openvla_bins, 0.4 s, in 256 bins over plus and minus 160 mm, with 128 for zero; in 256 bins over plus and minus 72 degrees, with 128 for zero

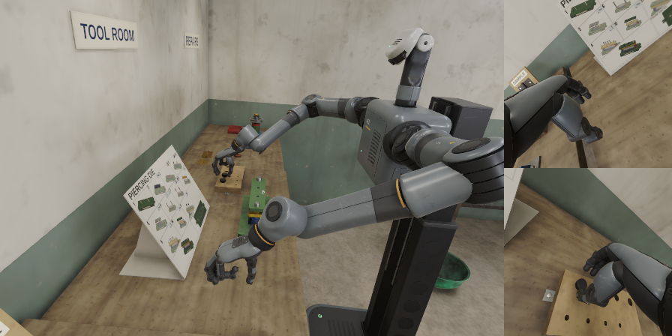R -133 23 1367, -6 92 38, -95 -17 26, 39, tips 17 19 123, 26 74 125, 6 74 124, -13 40 67. L -47 266 715, -6 92 38, 100 8 -3, 65, tips 17 -6 123, 27 -87 125, 6 -87 125, -13 -40 66. Base. Camera 633, 6 -92 -38

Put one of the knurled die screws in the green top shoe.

125 132 135 128 129 128 104 128 128 128 128 128 128 128 128 128 128 128 128 128 128 128 128 128 128 173 128 128 128 128 128 128 128 128 128 128 128 128 128 128 128
